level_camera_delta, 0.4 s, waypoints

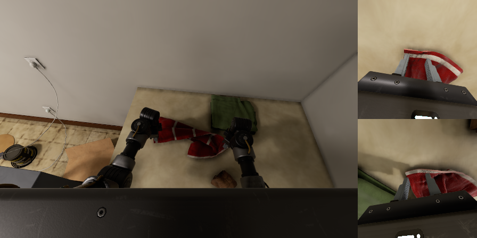R 276 782 324, 0 100 0, -70 0 -71, 42. L -136 791 378, 0 100 0, -13 0 99, 42. Base. Head 0 58. Camera 1626, 0 85 53, 100 0 0

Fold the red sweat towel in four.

R498524499 L500518500500500500500 B500500500 E500500
